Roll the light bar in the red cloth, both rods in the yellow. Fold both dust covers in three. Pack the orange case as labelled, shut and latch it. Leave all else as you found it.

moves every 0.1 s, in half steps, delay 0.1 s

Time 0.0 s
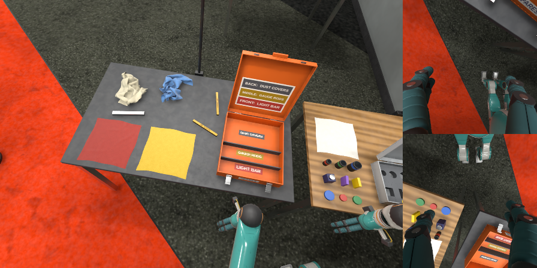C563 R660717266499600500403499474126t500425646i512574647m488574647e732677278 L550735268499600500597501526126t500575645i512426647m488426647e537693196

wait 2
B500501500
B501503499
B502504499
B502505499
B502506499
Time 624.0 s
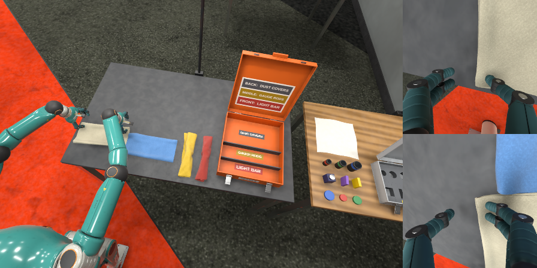C563 R401772407502593536482536408056t500463645i512536646m488536647e421719314 L340772411510595529485531406056t500537645i512464647m488464646e286722337

R496468493494500501500 L503468493497500502500
R494472487489500502500 L500470484492500502500
R493474481488498503500 L498472478488500503500
R493474474485498502500 L499474475487502501500
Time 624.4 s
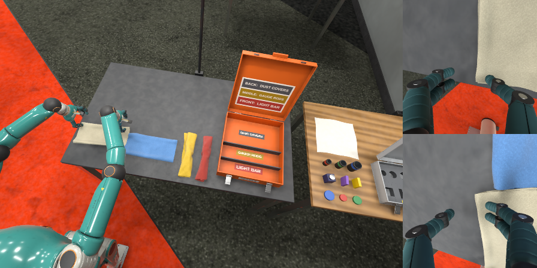C563 R400766405501595531481531407056t500463645i512536646m488536647e418716314 L340766409509596526485527405056t500537645i512464647m488464646e287718337

R492474472485500502500 L501474471487502501500
R491480470485500502500 L497480469488500503500
R489486467487500501500 L498486466489500504500
R488492465488500500500 L499492463490500503500
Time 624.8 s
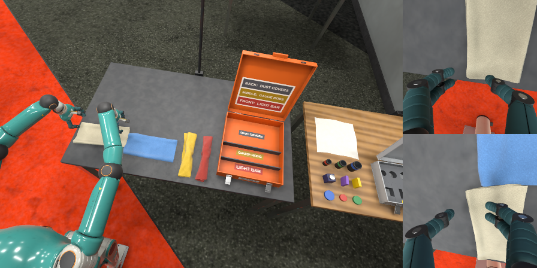C563 R398761398499598521481520404056t500463645i512536646m488536647e417713314 L340761403508598517484518403056t500537645i512464647m488464646e287716337

R488496461487498498500 L498496459491500505500
R487500459487498498500 L497500457491500505500
R487500459487500498500 L499500456490500506500
R490500460487500498500 L497500457490500506500
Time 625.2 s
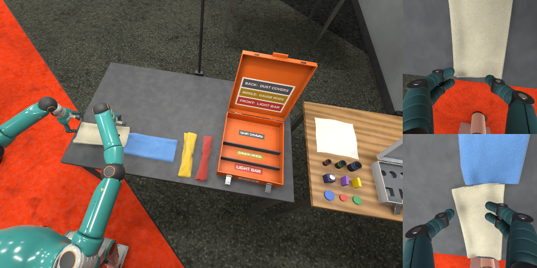C563 R395760390500599513482512402056t500463645i512536646m488536647e422712313 L340760394504599511483511402056t500537645i512464647m488464646e283715337

R487500459487500498500 L500500458491502505500
R489502462487500498500 L500502461490502503500
R493502476 L499502475
hold
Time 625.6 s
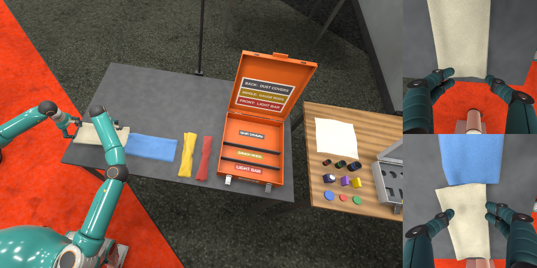C563 R393761381501600504482504402056t500463645i512536646m488536647e424712312 L339760385501600504482504402056t500537645i512464647m488464646e280715337

hold
R500500500
hold
hold
R501510509498500501500 L502508508498500501500
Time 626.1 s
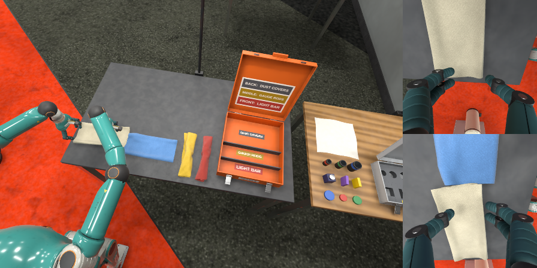C563 R393761381501600504482504402056t500463645i512536646m488536647e424712312 L339761385501600504482504402056t500537645i512464647m488464646e280715337

R501520521497500502500 L506518517
R501526525 L506526522497498502500
R503524524496500500500 L503526521
R503524524 L502524520496500500500
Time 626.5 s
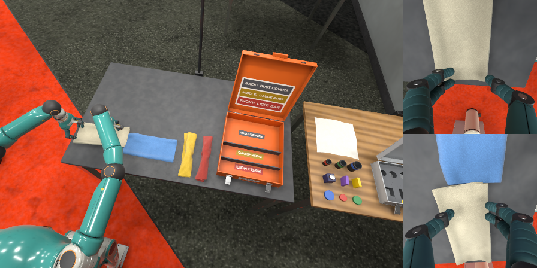C563 R393765385500600502482502402056t500463645i512536646m488536647e419714314 L340765388500600502483502402056t500537645i512464647m488464646e285717337

R501524521498500501500 L503524517
R500526516 L504528514
R501528513500500500500 L502528511
R502530511 L502530508
